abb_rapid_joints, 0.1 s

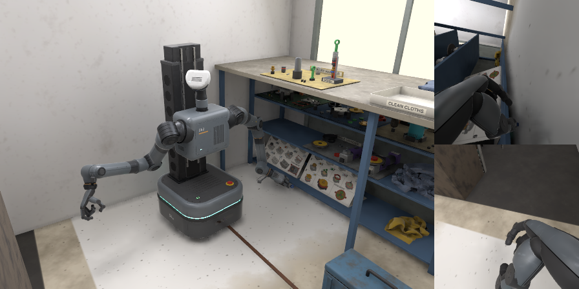R joints -40 1 79 114 57 -86 40, -13 -619 283, 55 32 -77, -13 -88 -46, 22, tips 17 19 107, 26 73 109, 6 44 75, -13 40 66. L joints -23 66 -61 58 -77 -57 143, 165 637 44, 18 69 -71, -97 1 -23, 13, tips 17 -26 123, 25 -67 125, 6 -44 75, -13 -40 67. Torso joints 91. Base. Camera 1404 -1008 1242, -71 58 -40, 64 77 -2
T_ROB_R: MoveAbsJ [-40.5,0.9,79.3,114.5,57.5,-85.6,40.2], vmax, fine, tool0;
T_ROB_R: g_MoveTo 22.1;
T_ROB_R: Set_thumb [16.9,19.5,107.4];
T_ROB_R: Set_index [26.3,72.7,108.6];
T_ROB_R: Set_middle [5.6,43.5,75.1];
T_ROB_R: Set_ring [-13.1,40.3,66.4];
T_ROB_L: MoveAbsJ [-22.8,66.1,-61.2,58.5,-76.6,-57.3,142.6], vmax, fine, tool0;
T_ROB_L: g_MoveTo 13.2;
T_ROB_L: Set_thumb [16.5,-25.5,123.3];
T_ROB_L: Set_index [25.3,-66.7,125.2];
T_ROB_L: Set_middle [5.6,-43.8,74.8];
T_ROB_L: Set_ring [-13.1,-39.9,67.1];
Set_torso [91.0];
Set_base [0.0,0.0,0.0];

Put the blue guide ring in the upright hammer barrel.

T_ROB_R: g_MoveTo 22.7;
T_ROB_R: Set_thumb [16.8,18.5,107.3];
T_ROB_R: Set_index [26.1,72.8,108.6];
T_ROB_R: Set_middle [5.6,43.7,75.4];
T_ROB_R: Set_ring [-13.3,40.2,66.4];
T_ROB_L: MoveAbsJ [-21.7,65.5,-62.0,55.5,-78.4,-56.6,145.6], vmax, fine, tool0;
T_ROB_L: g_MoveTo 13.0;
T_ROB_L: Set_thumb [16.4,-25.3,124.1];
T_ROB_L: Set_index [25.1,-66.9,125.2];
T_ROB_L: Set_middle [5.6,-43.3,75.4];
T_ROB_L: Set_ring [-13.1,-39.9,67.2];
Set_base [0.0,-0.1,0.0];
